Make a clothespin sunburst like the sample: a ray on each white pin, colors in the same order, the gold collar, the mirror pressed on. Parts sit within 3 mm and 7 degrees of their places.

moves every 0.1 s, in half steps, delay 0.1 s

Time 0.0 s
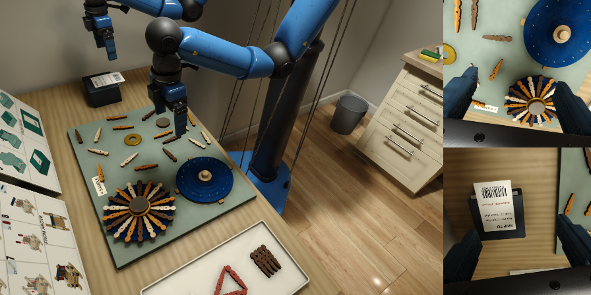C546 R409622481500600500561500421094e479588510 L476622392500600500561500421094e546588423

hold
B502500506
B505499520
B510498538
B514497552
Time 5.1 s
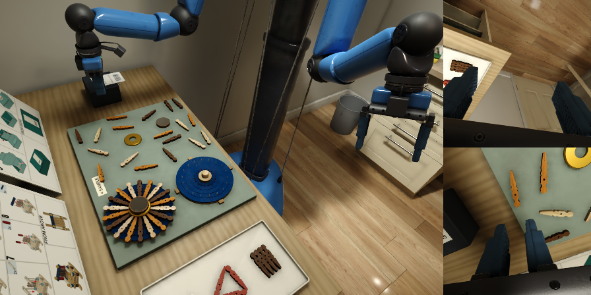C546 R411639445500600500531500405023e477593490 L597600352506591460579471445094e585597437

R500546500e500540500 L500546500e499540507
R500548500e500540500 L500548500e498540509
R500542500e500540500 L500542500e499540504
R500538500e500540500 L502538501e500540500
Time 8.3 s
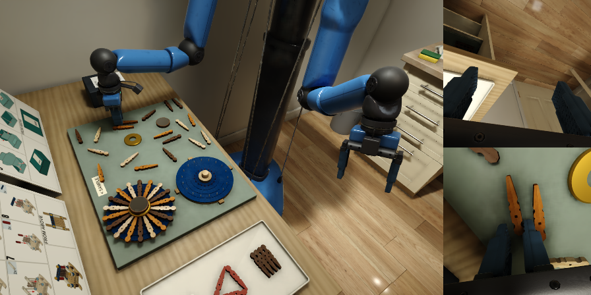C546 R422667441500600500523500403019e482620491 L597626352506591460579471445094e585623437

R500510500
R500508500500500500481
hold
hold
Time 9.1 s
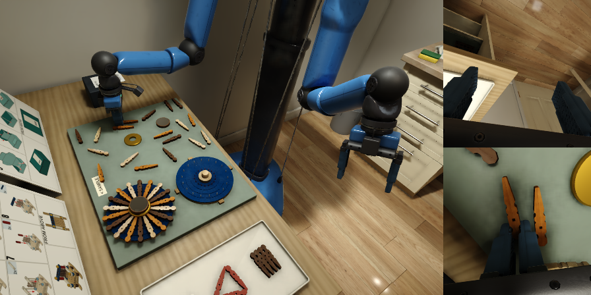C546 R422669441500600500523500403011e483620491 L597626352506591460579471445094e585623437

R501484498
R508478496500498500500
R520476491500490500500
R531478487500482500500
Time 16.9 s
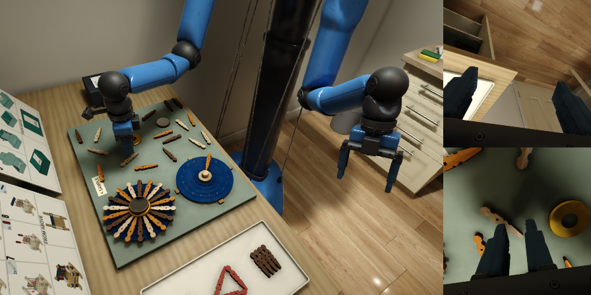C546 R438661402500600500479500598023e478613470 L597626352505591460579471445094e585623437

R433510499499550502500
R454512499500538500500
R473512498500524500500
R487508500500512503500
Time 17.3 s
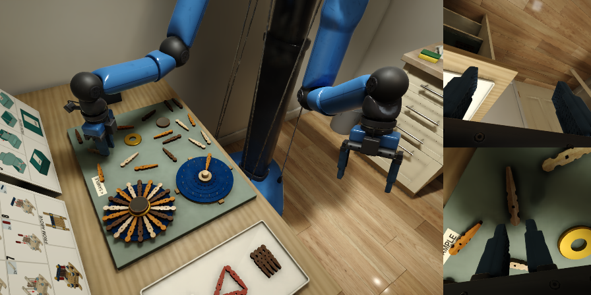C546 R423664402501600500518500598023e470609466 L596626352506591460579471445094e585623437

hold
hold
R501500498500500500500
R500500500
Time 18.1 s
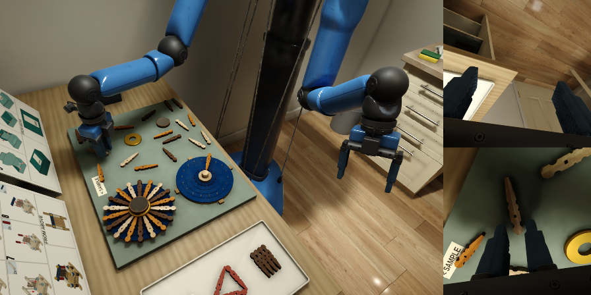C546 R421666402500600500523500597023e469608466 L597626352506591460579471445094e585623437

R500514503500498500500
R500508500500498500477
hold
R500500500
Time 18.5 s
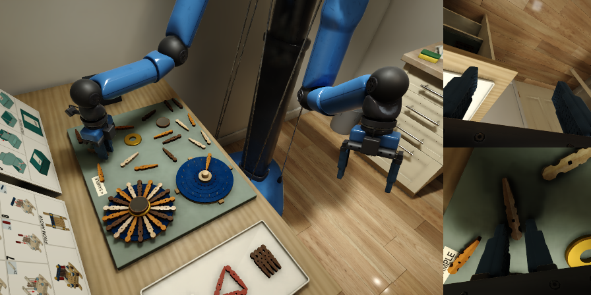C546 R421669402500600500522500598023e470609466 L597626352506591460579471445094e585623437

hold
hold
hold
R500492500
R503480500
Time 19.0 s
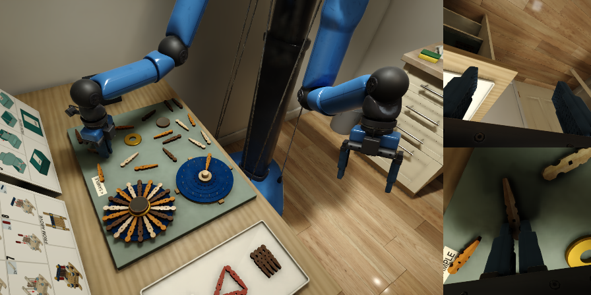C546 R421669402500600500522500598011e470609466 L597626352506591460579471445094e585623437

R524470499500496500500
R558466501500490500500
R585472500500482500500
R601482500501472498500
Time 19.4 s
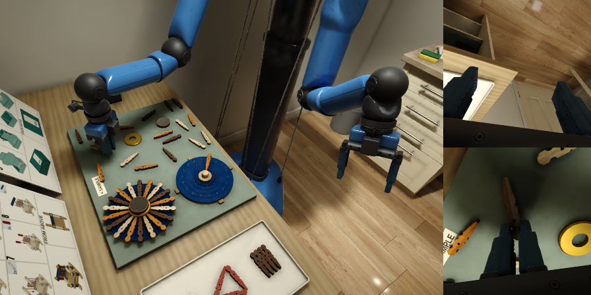C546 R427663402499600500518500598011e473611468 L596626352506591460579471445094e585623437

R607490499501462498500
R607498499500456500500 L500500500
R608502501500452500500
R608500501500450497500
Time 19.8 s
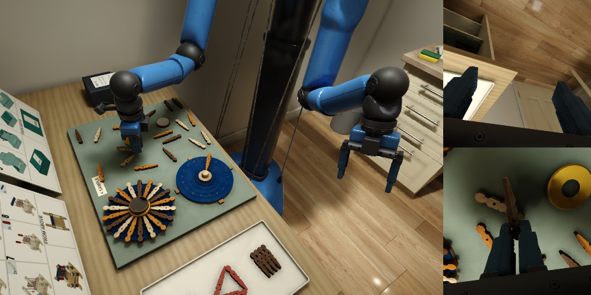C546 R450660402499600500491500600011e484616473 L597626352506591460579471445094e585623437

R607500499500452497500
R608500498501452498500
R608500498500450500500
R607500499500450500500
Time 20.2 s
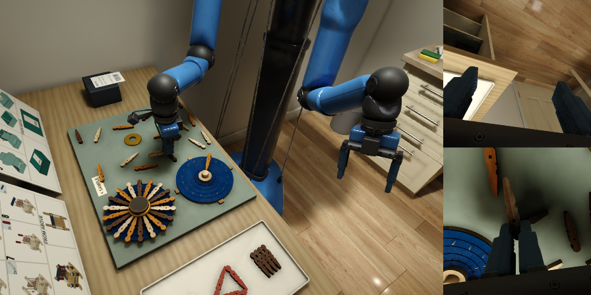C546 R474660402500600500455500589011e493619478 L597626352506591460579471445094e585623437

R605500498501452498500
R604502500501452498500
R592502501500456497500
R575502500500462497500
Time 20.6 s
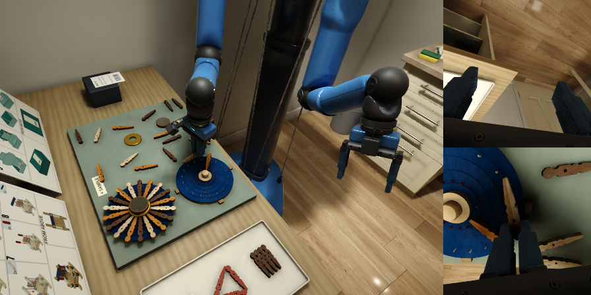C546 R498661402499600500425499566011e499619479 L597626352506591460579471445094e585623437

R552504499500472500500
R534504500500482500500
R517504501498490499500
R506504499
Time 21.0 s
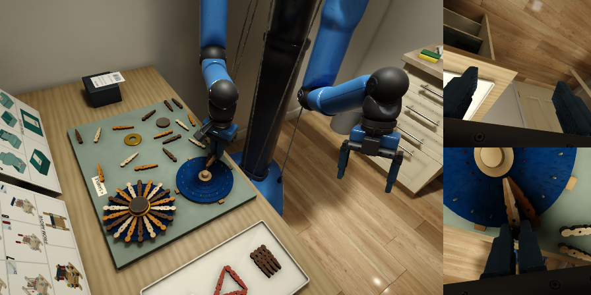C546 R511661402499600500412500547011e502619479 L597626352506591460579471445094e585623437

R500504500
R500504500
hold
hold
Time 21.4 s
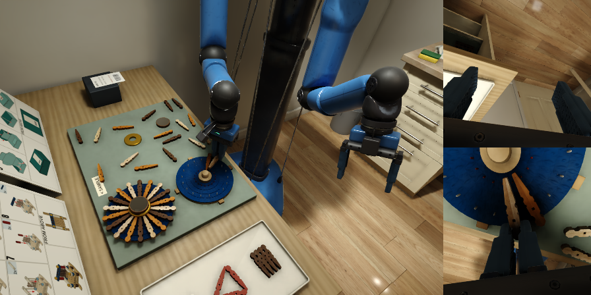C546 R511662402500600499411500546011e502619480 L597626352506591460579471445094e585623437

hold
R500502500
R500504500500502500500
R500506500
R500508500
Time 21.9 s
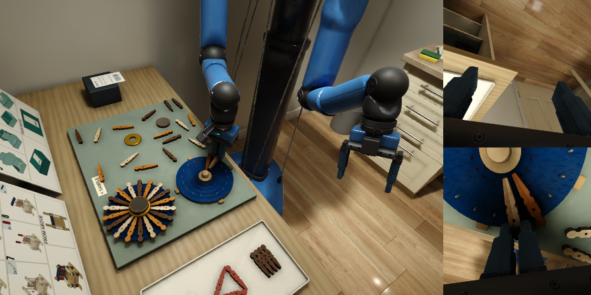C546 R512663402500600499411500546011e502619480 L597626352506591460579471445094e585623437

R500512500
R500514500
hold
hold
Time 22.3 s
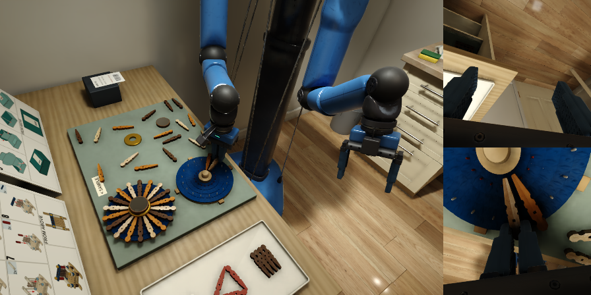C546 R512666401500600499411500547011e502620480 L597626352506591460579471445094e585623437

hold
R500500500500500500510
R500500500500500500505
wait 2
R500492500
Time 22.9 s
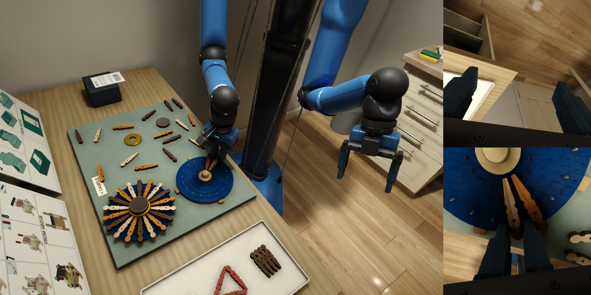C546 R512666401500600499411500547016e502620480 L597626352506591460579471445094e585623437

R500478500
R481472513500502500500
R450482536500508500500
R424492554501514498507
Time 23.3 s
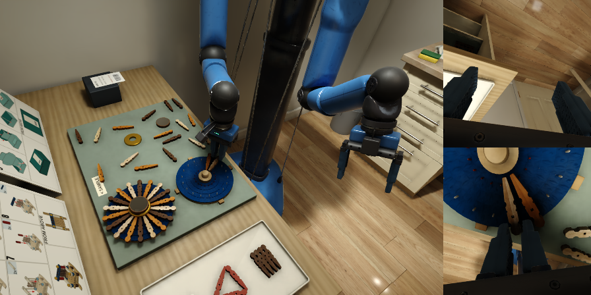C546 R510662402500600499412500547016e502620481 L597626352505591460579471445094e585623437

R414496564503522500500
R411500564502528501500
R412506563499528502500
R423510556500528500500
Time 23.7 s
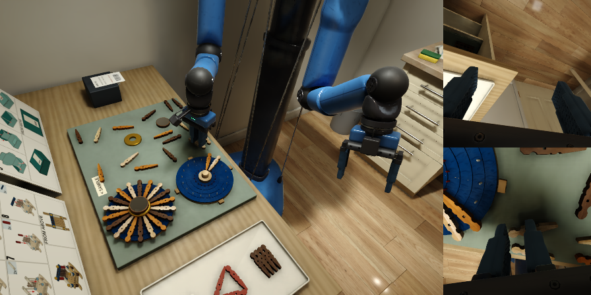C546 R492661415501600500420501560023e498622493 L596626353506591460579471445094e585623437

R436512546502530501500
R455514533502526501500
R474514520502518501500
R488510508500510503500
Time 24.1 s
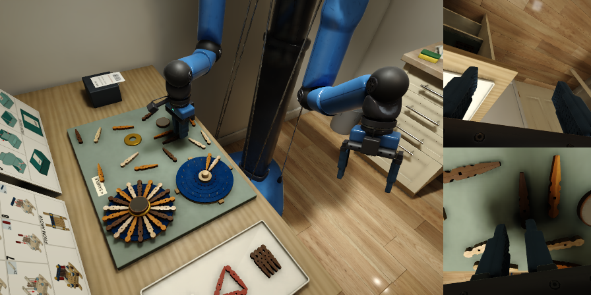C546 R478664426501600500435501576023e498623501 L597626352505591460579471445094e585623437

hold
R500502500
R500500500
hold
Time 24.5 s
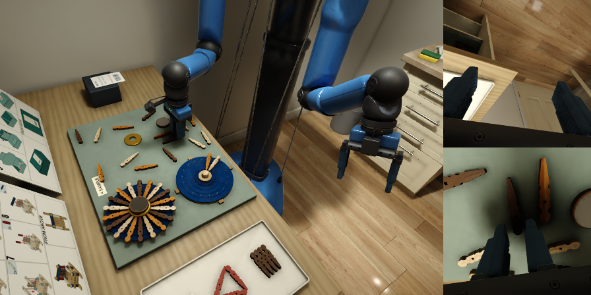C546 R476665427500600500438500578023e499623502 L597626352506591460579471445094e585623437

R500504500500502500500
R500514503500504500500
R502518504500504500500
R502514501
R501508498
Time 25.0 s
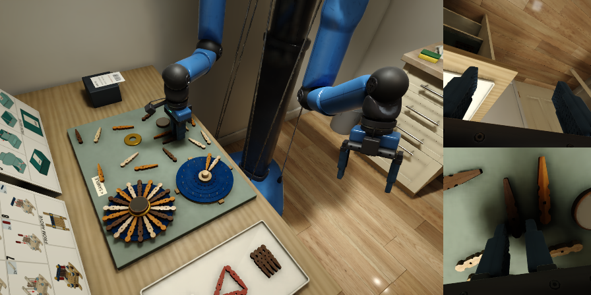C546 R476668427500600500440500580023e499623503 L597626352506591460579471445094e585623437

hold
R500500500
R500500500500500500477
hold
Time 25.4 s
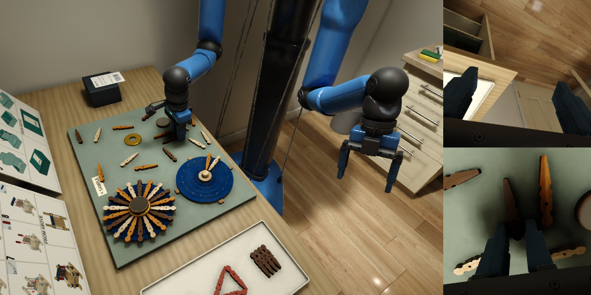C546 R477669427500600500440500580023e499623503 L597626352506591460579471445094e585623437

hold
hold
R500496500
R500486500
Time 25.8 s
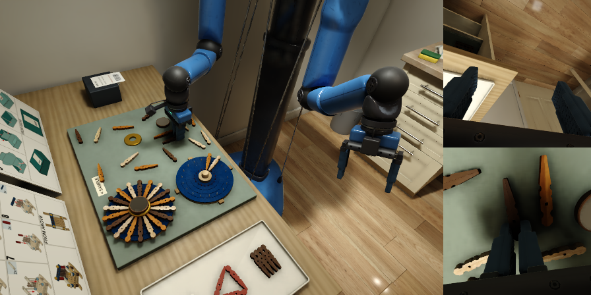C546 R477669427500600500440500580011e499623503 L597626352506591460579471445094e585623437

R507476495
R529468480
R555466462500498500500
R572476448501496498500
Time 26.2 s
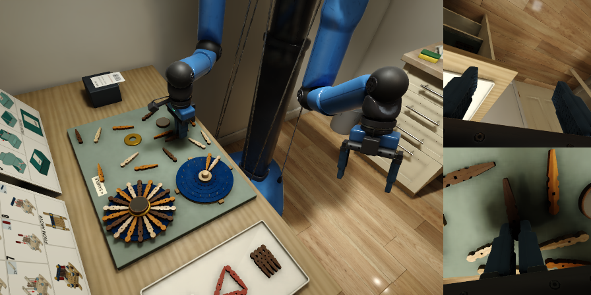C546 R481663424499600500440500580011e498623501 L596626353506591460579471445094e585623437

R581486440501494498500
R582494438498494499500
R582498438498496499500
R579500441498496499500
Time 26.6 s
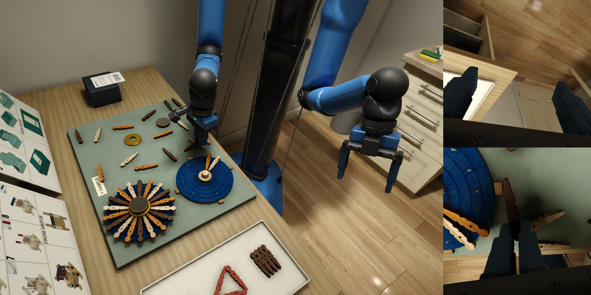C546 R498661411499600500436500577011e499622490 L597626352506591460579471445094e585623437

R576502446498494499500
R564502454498494499500
R548502464501496498500
R532504477501496498500
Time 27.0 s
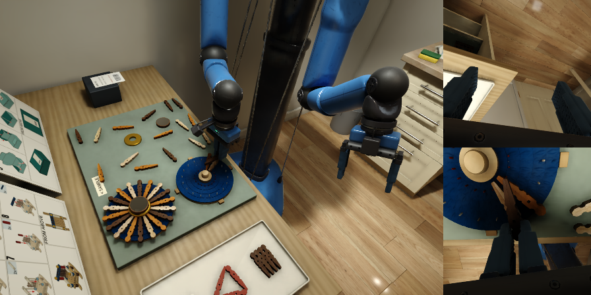C546 R514661400500600500434500575011e503619478 L597626352506591460579471445094e585623437

R519504487
R508504494
R501504498
hold
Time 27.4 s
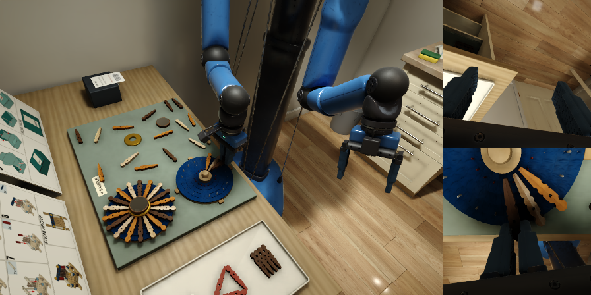C546 R518662397500600500432500574011e505617474 L597626352506591460579471445094e585623437

R499502502
hold
hold
R500500500
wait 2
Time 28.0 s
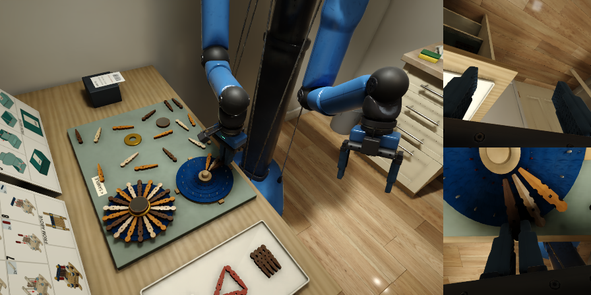C546 R517662397500600500432500574011e505618474 L597626352506591460579471445094e585623437

R500502500
R500506500
R500508500
R500508500
R502512501
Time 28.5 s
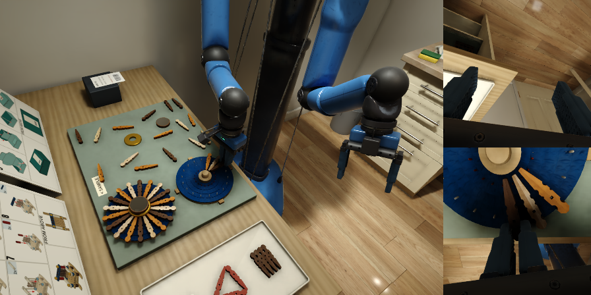C546 R517664397500600500432500574011e505618474 L597626352506591460579471445094e585623437

R502514501
R500508500
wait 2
R500500500500500500510
R500500500500500500505
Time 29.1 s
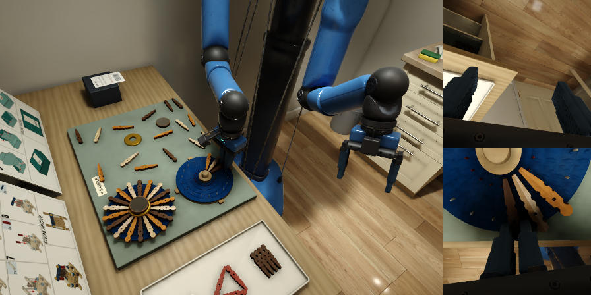C546 R518666397500600500432500574011e505618475 L597626352506591460579471445094e585623437

hold
hold
hold
hold
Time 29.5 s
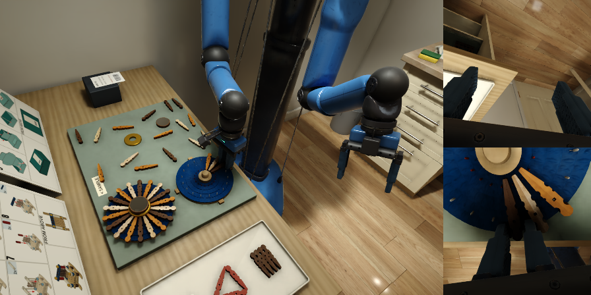C546 R518666397500600500432500574021e505618475 L597626352506591460579471445094e585623437

hold
hold
R500492500
R500480500
R485476511
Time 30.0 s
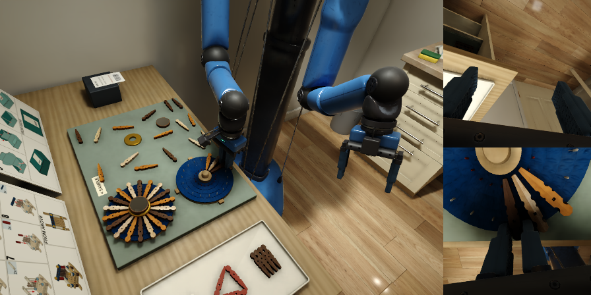C546 R518665397500600500432500574016e505618475 L597626352506591460579471445094e585623437

R459482531500502500500
R436488546500504500507
R423494556500504500500
R418498559500504500500
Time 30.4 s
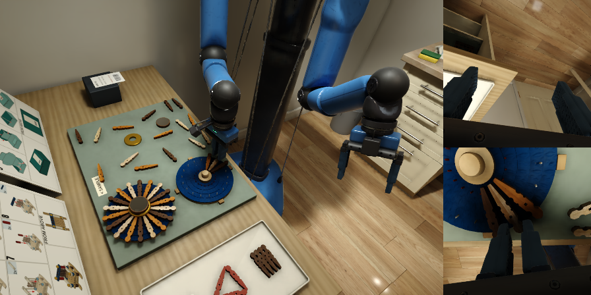C546 R510661402500600500434500575016e502620480 L597626352505591460579471445094e585623437

R416500561500506500500
R418500559502508501500
R418502559502508501500
R419504558500506503500
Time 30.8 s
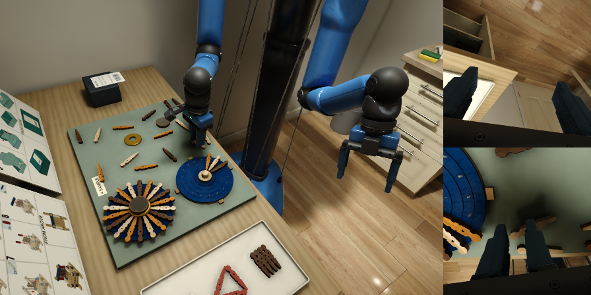C546 R491661416501600500437501578023e498622493 L597626352505591460579471445094e585623437

R422506555500506503500
R431508549500508500500
R446512541500506500500
R462514528502504501500
